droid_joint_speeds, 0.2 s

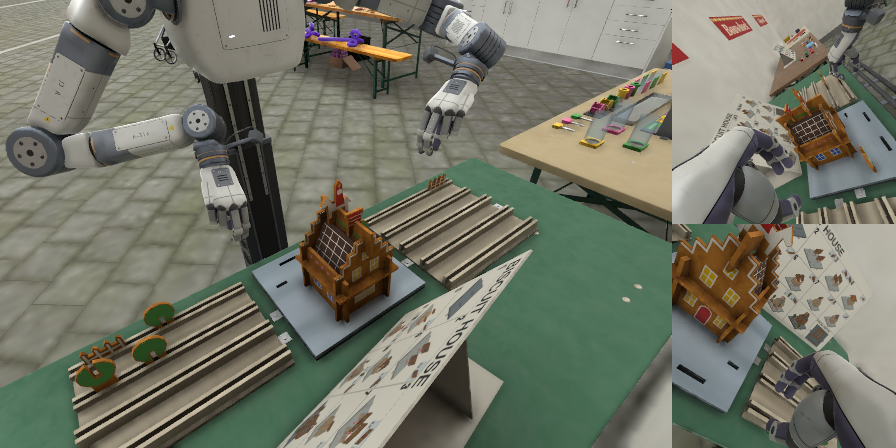R joints -9 45 -46 140 -17 -89 60, 310 -204 145, 1 -17 -98, 100 -7 2, 31, tips 15 24 125, 24 70 125, 7 70 125, -10 41 66, -22 39 60. L joints 42 64 -52 108 106 -52 -50, 477 199 274, 6 -22 -97, -26 94 -23, 31, tips 15 -24 124, 24 -70 125, 7 -70 125, -10 -40 66, -21 -39 60. Torso joints 840. Base. Camera 914 -356 618, -64 44 -63, 59 81 -4

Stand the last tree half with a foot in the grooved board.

[-0.22, 0.86, 0.58, -0.13, 0.70, 0.84, 0.34, 0.67, 0.000, 0.000, 0.000, 0.000, 0.000, 0.000, 0.000, 0.000, 0.000, 0.000, 0.000, 0.000, 0.000, 0.000, 0.000, 0.00, 0.00, 0.00, 0.00, 0.00, 0.00, 0.00, 0.67, 0.000, 0.000, 0.000, 0.000, 0.000, 0.000, 0.000, 0.000, 0.000, 0.000, 0.000, 0.000, 0.000, 0.000, 0.000, 0.003, 0.000, 0.000, 0.00]
